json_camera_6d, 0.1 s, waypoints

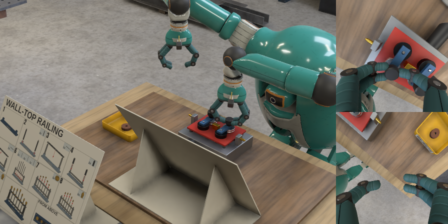R 36 -157 1965, 0 85 53, -100 3 -4, 44, tips 0 -31 129, 12 30 131, -12 30 131. L 198 37 1817, -2 86 52, -98 -11 16, 16, tips 0 19 129, 12 -14 130, -12 -15 131. Base. Camera 1082, 1 -85 -52
{"right": {"position": [0.036, -0.157, 1.965], "rotation": [0.051, 0.528, -0.848, -0.999, 0.026, -0.044], "gripper": 0.044, "thumb": [0.000, -0.031, 0.129], "index": [0.012, 0.030, 0.131], "middle": [-0.012, 0.030, 0.131]}, "left": {"position": [0.198, 0.037, 1.817], "rotation": [-0.194, 0.504, -0.842, -0.981, -0.115, 0.157], "gripper": 0.016, "thumb": [0.000, 0.019, 0.129], "index": [0.012, -0.014, 0.130], "middle": [-0.012, -0.015, 0.131]}, "base": [0.000, 0.000, 0.000]}

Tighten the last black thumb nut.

{"right": {"position": [0.037, -0.158, 1.964], "rotation": [0.051, 0.528, -0.848, -0.999, 0.026, -0.044], "gripper": 0.043, "thumb": [0.000, -0.031, 0.130], "index": [0.012, 0.030, 0.131], "middle": [-0.012, 0.030, 0.131]}, "left": {"position": [0.200, 0.037, 1.817], "rotation": [-0.460, 0.452, -0.764, -0.888, -0.247, 0.389], "gripper": 0.002, "thumb": [0.000, 0.000, 0.118], "index": [0.012, 0.000, 0.122], "middle": [-0.012, 0.001, 0.122]}, "base": [0.000, 0.000, 0.000]}
